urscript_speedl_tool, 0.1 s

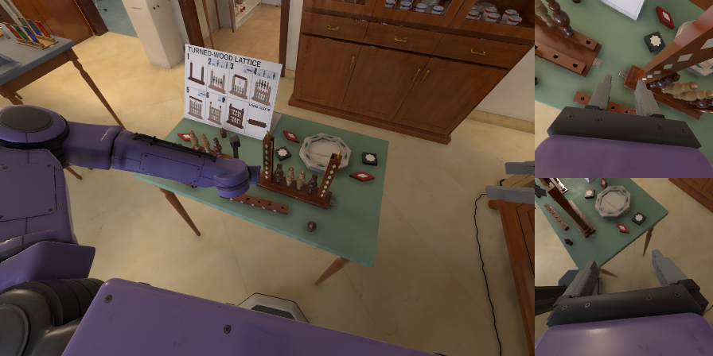R 532 410 274, -44 71 55, 79 0 62, 94. L -58 572 415, 12 76 64, 99 -5 -12, 43. Base. Camera 696, 0 83 56, 100 0 0

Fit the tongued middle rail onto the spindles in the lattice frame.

speedl(in_tool([0.000, 0.000, 0.000, 0.00, 0.00, 0.00]), a=5) # right
rq_move(0) # right
speedl(in_tool([0.039, -0.196, 0.044, 0.36, -0.13, -0.52]), a=5) # left
rq_move(139) # left
set_base([0.000, 0.000, 0.00])
